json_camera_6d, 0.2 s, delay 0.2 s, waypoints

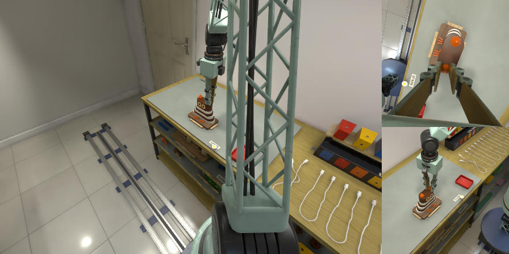R 108 -157 962, 0 73 68, 58 -56 60, 22. Camera 727, 0 -73 -68
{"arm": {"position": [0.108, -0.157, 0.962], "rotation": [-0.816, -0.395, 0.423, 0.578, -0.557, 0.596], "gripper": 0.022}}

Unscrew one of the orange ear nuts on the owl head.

{"arm": {"position": [0.108, -0.156, 0.962], "rotation": [-0.999, 0.024, -0.024, -0.034, -0.683, 0.730], "gripper": 0.012}}
